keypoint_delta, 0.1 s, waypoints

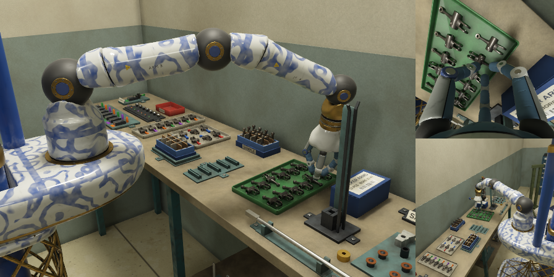R 286 492 968, -10 97 20, 62 22 -76, 19, tips 0 -18 147, 15 9 147, -15 9 147. Base. Camera 539, -1 37 93, 100 4 0

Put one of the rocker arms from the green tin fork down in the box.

R500499500502502497497500504t500510496i499499500m501499500 B500501500
